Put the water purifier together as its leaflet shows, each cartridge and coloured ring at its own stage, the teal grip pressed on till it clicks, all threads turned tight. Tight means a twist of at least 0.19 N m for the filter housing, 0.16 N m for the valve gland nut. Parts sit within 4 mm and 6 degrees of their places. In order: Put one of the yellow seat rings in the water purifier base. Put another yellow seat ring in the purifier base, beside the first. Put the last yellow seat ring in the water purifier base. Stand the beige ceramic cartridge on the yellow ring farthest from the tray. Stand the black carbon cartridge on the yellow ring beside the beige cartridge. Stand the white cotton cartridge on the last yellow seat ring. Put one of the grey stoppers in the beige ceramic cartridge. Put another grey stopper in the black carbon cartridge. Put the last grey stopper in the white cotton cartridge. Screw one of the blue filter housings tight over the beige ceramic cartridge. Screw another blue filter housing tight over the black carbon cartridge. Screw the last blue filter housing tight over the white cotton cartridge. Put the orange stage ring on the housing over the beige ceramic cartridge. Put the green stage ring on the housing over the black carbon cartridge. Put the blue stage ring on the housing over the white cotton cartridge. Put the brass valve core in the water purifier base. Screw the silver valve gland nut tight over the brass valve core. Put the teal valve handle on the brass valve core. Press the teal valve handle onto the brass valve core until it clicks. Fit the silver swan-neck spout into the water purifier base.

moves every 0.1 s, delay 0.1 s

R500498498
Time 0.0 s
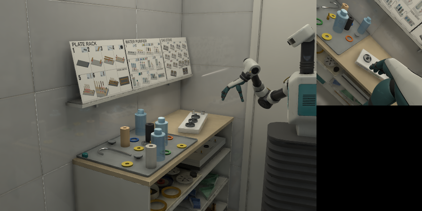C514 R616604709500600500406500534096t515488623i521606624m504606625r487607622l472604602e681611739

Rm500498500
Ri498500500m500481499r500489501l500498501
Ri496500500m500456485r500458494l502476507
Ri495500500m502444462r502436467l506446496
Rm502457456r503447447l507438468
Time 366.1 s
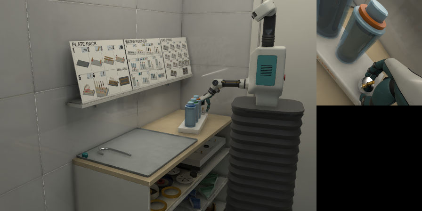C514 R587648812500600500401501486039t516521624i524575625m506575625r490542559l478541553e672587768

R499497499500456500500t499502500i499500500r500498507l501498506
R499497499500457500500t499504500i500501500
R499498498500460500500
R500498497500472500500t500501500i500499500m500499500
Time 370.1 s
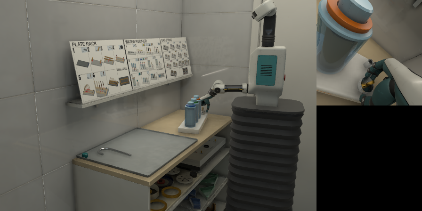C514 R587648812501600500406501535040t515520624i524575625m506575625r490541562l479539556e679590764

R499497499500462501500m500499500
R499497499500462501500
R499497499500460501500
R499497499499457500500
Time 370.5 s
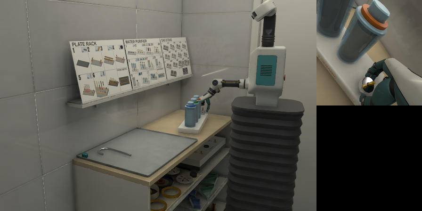C514 R587648812500600501401501483040t515520624i524575625m506575625r490541563l478540557e671588768

R499497499500456500500t500506500r500500503l501500503
R499497498500457500500t500503500i500498500m500499500
R500498498500461500500t501513497i500494499m500494498r500500501l500500501
R500498497500475500500t502524493i499486497m499487496r500500497l500500497
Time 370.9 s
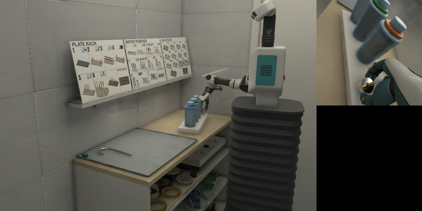C514 R587648812500600500427500432034t516524624i524573625m506573625r490541565l479539559e650589768

Rt503532488i498482495m499483494l500500497
Ri498485496m500485495r500500497
Rt502532488r500500497l501501498
Rl501501498
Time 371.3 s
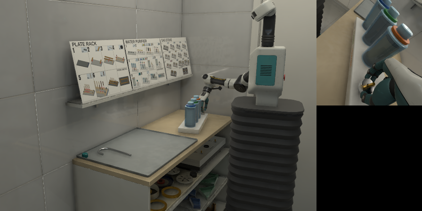C514 R587648812499600500433500426029t517526624i523569624m506570624r490541561l479540556e646589768

R500498499500507500500t501531488r500500497l501501498
R500498499500518500500r500501497l500500498
R500499499501531500500
R501499499501541499500m499485495r499501498l500500498
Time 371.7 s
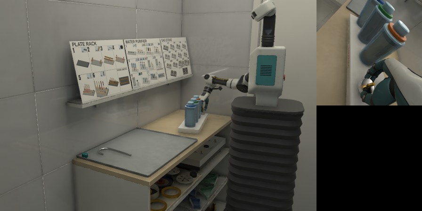C514 R587648812500600500419500442029t516526624i524569624m507570624r490541558l479540553e655590768

R501499499500545500500
R500499499500543500500
R499499500500539500500r500501499l500501499
R499499500501536500500
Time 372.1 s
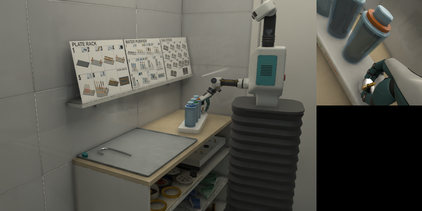C514 R587648811500600499400500497028t515527624i524569624m506571625r490542557l479541552e674587767

R500499500501533501500
R500499500501529500500
R500499501500527500500
R500499501500525499500
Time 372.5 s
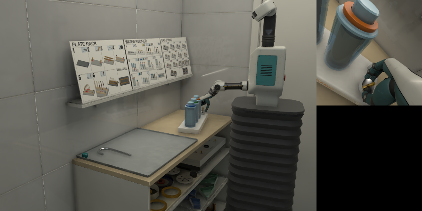C514 R586648811499600499407499536027t513527623i524568624m506571625r490542556l478541551e679590764

R500499502501524499500t506530489m499483494r500501499
R501499502501519499500
R501499503501513499500
R502499503501510499500t508530489i498489497
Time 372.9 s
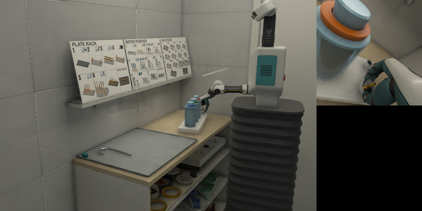C514 R586648811499600499419499559027t512527623i524567624m506571625r490543556l478541551e678595760

R500499499500497500500
hold
hold
hold
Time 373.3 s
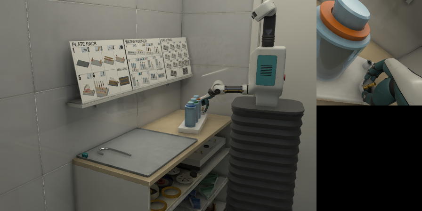C514 R586648811498600499417499556027t514528624i524568624m506571625r490543556l478541551e679594760

hold
R500499500500504499500
R500499500500508500500
R500499500500511500500
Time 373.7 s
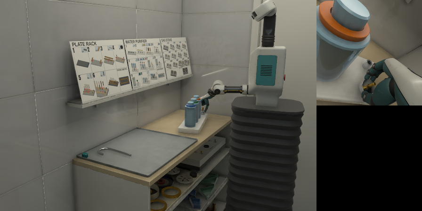C514 R586648810498600499420499560027t514528624i524567624m506572625r490543556l478541551e678596760

R501499500501510500500
R501499500501507499500t508529489m500482493
hold
hold
